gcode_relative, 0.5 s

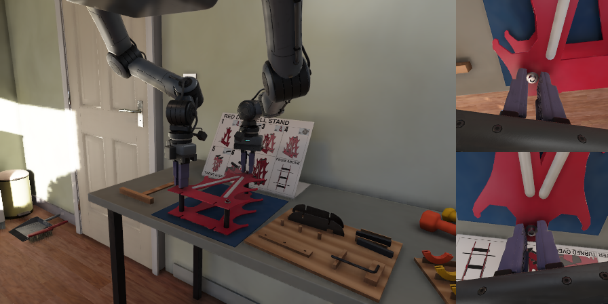R 464 -2 99, 0 0 -100, -30 95 0, 16. L 210 84 101, 0 -1 -100, -30 -95 1, 16. Base. Camera -415 -477 400, 82 52 -24, 54 -84 4

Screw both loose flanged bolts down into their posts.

T1 G91 G1 X-0.4 Y-0.1 Z-0.5 A0.5 B0.0 C57.9 S16.0
T2 G91 G1 X-0.3 Y-0.1 Z0.5 A0.4 B0.1 C57.9 S16.4
